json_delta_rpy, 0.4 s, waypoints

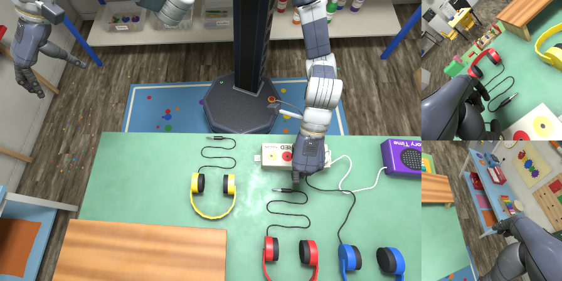R 654 -194 367, 0 0 -100, 91 -41 0, 96, tips 15 -12 123, 21 106 124, 4 106 125, -13 107 122, -28 104 102. L 538 391 107, -1 -1 -100, -95 -31 1, 22, tips 17 -22 107, 16 -73 108, 6 -44 74, -10 -40 66, -22 -39 59. Base. Camera 786 325 765, -31 -27 -91, -45 89 -11

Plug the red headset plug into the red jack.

{"right": {"position": {"x": -0.2, "y": -0.1, "z": 0.0}}, "left": {"position": {"x": 35.9, "y": 11.7, "z": -39.1}, "rotation": {"roll": -17.1, "pitch": -2.6, "yaw": 3.7}, "grip": 0.22, "thumb": {"thumb_x": 0.0, "thumb_y": -0.1, "thumb_z": 0.0}, "index": {"index_x": 0.0, "index_y": 1.0, "index_z": 0.0}, "middle": {"middle_x": 0.0, "middle_y": 0.0, "middle_z": 0.1}, "ring": {"ring_x": -0.1, "ring_y": 0.0, "ring_z": -0.1}, "little": {"little_x": 0.2, "little_y": 0.0, "little_z": 0.1}}}
